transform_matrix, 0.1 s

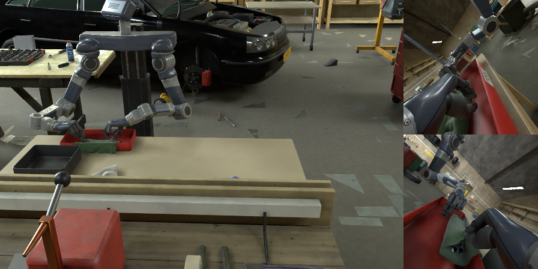R 444 -173 883, 10 64 -76, 0 76 65, 0, tips 15 44 124, 25 47 125, 4 49 125, -10 43 56, -22 42 51. L 370 -50 848, 21 -41 -89, 0 91 -42, 7, tips 15 -36 124, 24 -58 125, 6 -58 125, -10 -40 66, -22 -39 59. Base. Camera 2220 527 1744, -90 -5 -43, -5 100 -1
right matrix: -0.995 0.002 0.096 0.444 0.063 0.763 0.644 -0.173 -0.072 0.647 -0.759 0.883; gripper: 0.000; thumb: 0.015 0.044 0.124; index: 0.025 0.047 0.125; middle: 0.004 0.049 0.125; ring: -0.010 0.043 0.056; little: -0.022 0.042 0.051
left matrix: -0.978 0.003 0.209 0.370 -0.085 0.908 -0.410 -0.050 -0.191 -0.419 -0.888 0.848; gripper: 0.007; thumb: 0.015 -0.036 0.124; index: 0.024 -0.058 0.125; middle: 0.006 -0.058 0.125; ring: -0.010 -0.040 0.066; little: -0.022 -0.039 0.059
base: 0.000 0.000 0.000

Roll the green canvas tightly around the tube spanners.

right thumb: 0.018 0.069 0.112; index: 0.020 0.037 0.120; middle: 0.005 0.038 0.118; little: -0.021 0.041 0.051
left thumb: 0.015 -0.036 0.125; index: 0.023 -0.058 0.126; middle: 0.007 -0.058 0.126; little: -0.021 -0.039 0.059
